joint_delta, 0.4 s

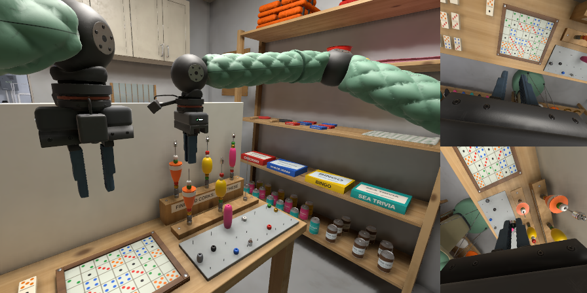R joints 114 11 -100 96 112 -83 -2, 677 185 235, 0 0 -100, 100 -10 0, 11. L joints -45 105 62 125 108 -97 52, 568 410 257, 0 0 -100, 5 -100 0, 24. Torso joints 539. Camera 215 438 401, 77 -58 -25, -60 -80 3

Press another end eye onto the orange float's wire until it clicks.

R489504502475492488412489 L501500500500501499500500
